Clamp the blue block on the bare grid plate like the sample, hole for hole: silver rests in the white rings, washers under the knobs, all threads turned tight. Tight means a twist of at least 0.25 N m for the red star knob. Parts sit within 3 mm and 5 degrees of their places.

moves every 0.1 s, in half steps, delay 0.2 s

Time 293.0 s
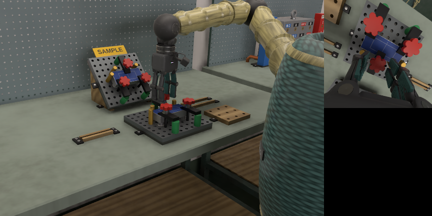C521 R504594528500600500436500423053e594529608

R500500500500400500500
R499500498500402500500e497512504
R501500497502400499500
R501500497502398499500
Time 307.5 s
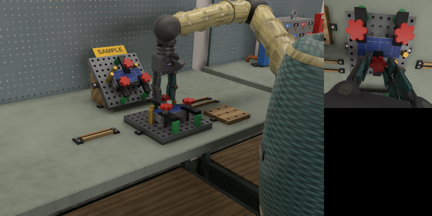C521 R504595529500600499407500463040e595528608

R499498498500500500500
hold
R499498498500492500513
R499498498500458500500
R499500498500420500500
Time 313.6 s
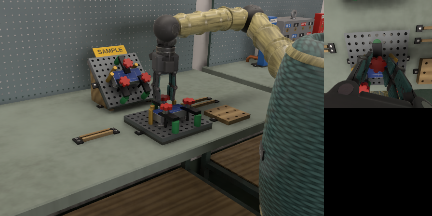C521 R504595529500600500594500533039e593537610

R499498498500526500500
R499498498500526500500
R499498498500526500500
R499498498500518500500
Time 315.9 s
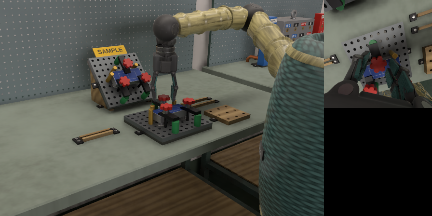C521 R504595529500600500600500508053e593536610

R501442497
R500426500
R499412498
R499408498
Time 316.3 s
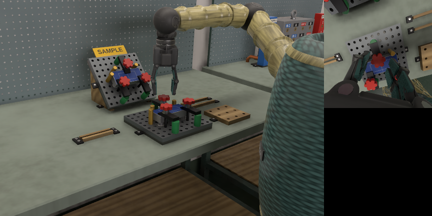C521 R504587528500600500600500507053e593534609

R499410498
R499424498500500500527e498474490
R499440498
R500458500
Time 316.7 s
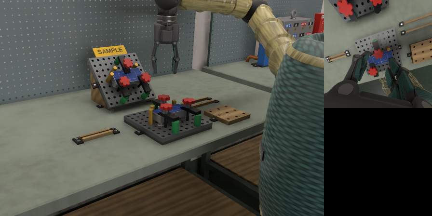C521 R504568528500600500600500507053e594526607

R500472500
R501484497
R499492498
R500496500
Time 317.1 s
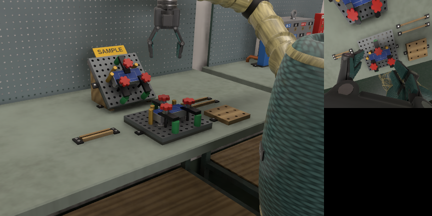C521 R504558528500600499600500508080e594523606

R500498500
hold
hold
hold
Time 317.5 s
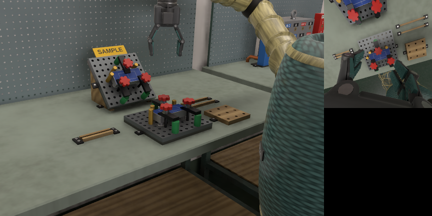C521 R504556528500600499600500508080e594522605

hold
hold
hold
hold
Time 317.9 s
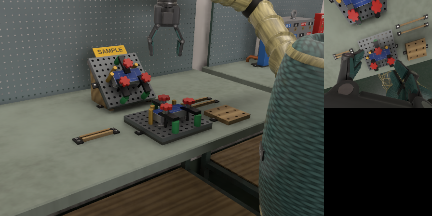C521 R504556528500600499600500508080e594522605

hold
hold
hold
hold
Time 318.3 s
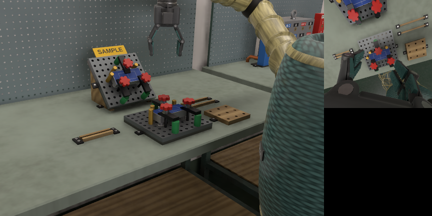C521 R504556528500600499600500508080e594522605

done
